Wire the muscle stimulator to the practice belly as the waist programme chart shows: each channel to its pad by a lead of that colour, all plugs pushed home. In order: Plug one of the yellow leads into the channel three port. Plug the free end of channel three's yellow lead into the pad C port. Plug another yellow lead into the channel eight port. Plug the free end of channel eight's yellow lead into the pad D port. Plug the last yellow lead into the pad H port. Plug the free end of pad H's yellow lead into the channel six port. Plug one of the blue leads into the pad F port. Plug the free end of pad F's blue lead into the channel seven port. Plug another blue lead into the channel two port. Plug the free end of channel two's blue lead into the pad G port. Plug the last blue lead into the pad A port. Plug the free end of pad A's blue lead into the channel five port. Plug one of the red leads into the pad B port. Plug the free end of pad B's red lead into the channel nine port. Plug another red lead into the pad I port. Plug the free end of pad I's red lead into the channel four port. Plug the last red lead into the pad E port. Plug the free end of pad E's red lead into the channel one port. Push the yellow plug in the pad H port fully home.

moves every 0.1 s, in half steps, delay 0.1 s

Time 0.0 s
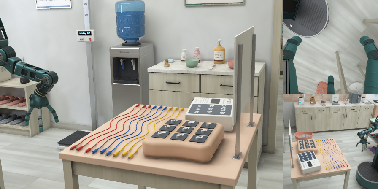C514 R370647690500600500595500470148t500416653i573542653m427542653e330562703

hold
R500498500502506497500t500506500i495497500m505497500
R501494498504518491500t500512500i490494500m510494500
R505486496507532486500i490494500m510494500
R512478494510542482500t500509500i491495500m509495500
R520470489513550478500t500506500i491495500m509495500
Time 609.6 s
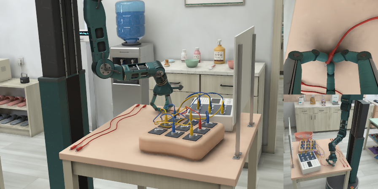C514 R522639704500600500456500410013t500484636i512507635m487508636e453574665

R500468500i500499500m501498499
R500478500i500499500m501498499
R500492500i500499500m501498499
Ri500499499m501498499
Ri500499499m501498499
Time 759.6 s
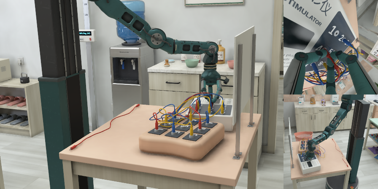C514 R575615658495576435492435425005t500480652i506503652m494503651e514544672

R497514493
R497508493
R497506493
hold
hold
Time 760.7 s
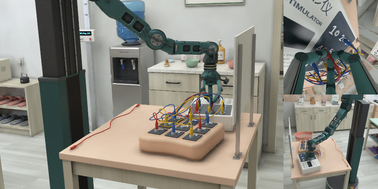C514 R575615658494576435493435424015t500481652i512507652m488507652e513545672

R497500493i505503501m495503501
R498482506i501501500m499501500
R501462523497500501500
R503444538490494498500
R501432544478486497500
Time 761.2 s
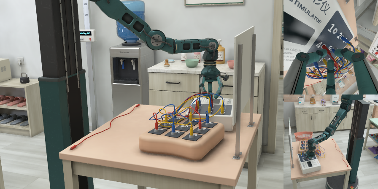C514 R575608661496574433493433426022t500481653i517510653m483510653e512546675

R494424523462474498500
R488418489450464502500
R480424445446460511500
R475432407447462520500
R469448383454466524500
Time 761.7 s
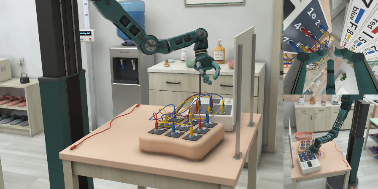C514 R572587654518542411516410460021t500481653i517510652m483510653e502554679

R465462376460470523500
R461472373465476522500
R456478374466480520500
R453480375467482519500
R449480377470484518500
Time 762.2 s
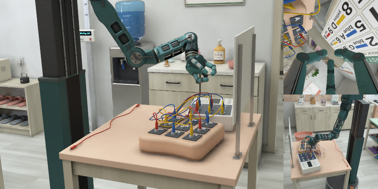C514 R562578621533518407539408495021t500481653i517510652m483510653e486566667

R443478378469486517500
R438476382466488518500
R433474386465488519500
R426474390464490524500
R417476396461490529500
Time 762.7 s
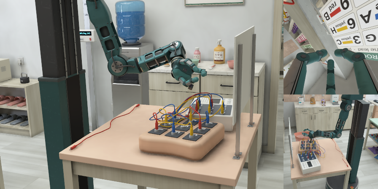C514 R546571591542498409553419526021t500481653i517510652m483510653e468572660

R409480403460490533500
R401488412461492541500
R392500420463494550500
R385518435467496558500
R381534451474498562500
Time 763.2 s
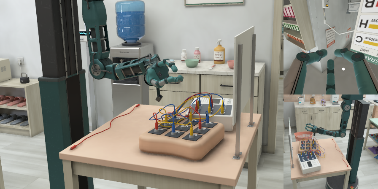C514 R520569568553488416575460553021t500481653i517510652m483510653e449574664

R379550467484502565500
R382560481491506562500
R385566493498508559500
R387568505504510557500
R388568515508510555500
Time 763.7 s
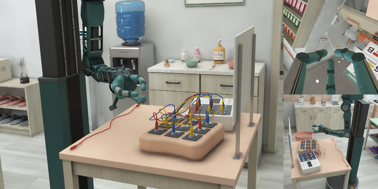C514 R489585564550512414585509552021t500481653i517510652m483510653e440573678

R390566526510512553500
R393566535513514551500
R395564542515514549500
R400562550517512549500
R404562558522512549500
